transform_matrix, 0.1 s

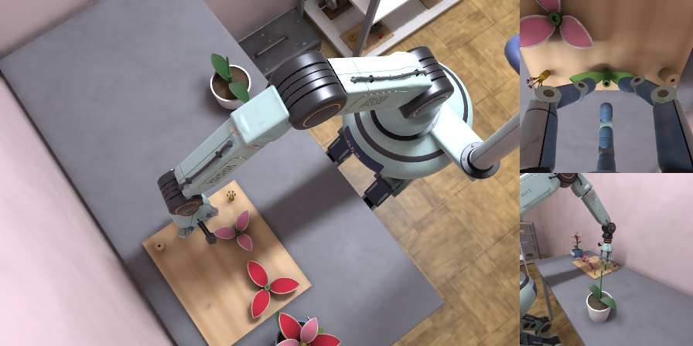R 518 -110 886, 1 0 -100, 85 -52 1, 33, tips 0 -24 147, 22 13 147, -22 12 147. Base. Camera 550 203 2160, -17 -23 -96, -79 61 0
matrix: 0.523 0.853 0.009 0.518 0.853 -0.523 0.000 -0.110 0.005 0.007 -1.000 0.886; gripper: 0.033; thumb: 0.000 -0.024 0.147; index: 0.022 0.013 0.147; middle: -0.022 0.012 0.147
base: 0.000 0.000 0.000

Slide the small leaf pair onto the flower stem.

matrix: 0.531 0.847 0.008 0.517 0.847 -0.531 0.000 -0.109 0.005 0.007 -1.000 0.870; gripper: 0.014; thumb: 0.000 -0.014 0.147; index: 0.013 0.007 0.147; middle: -0.011 0.006 0.146
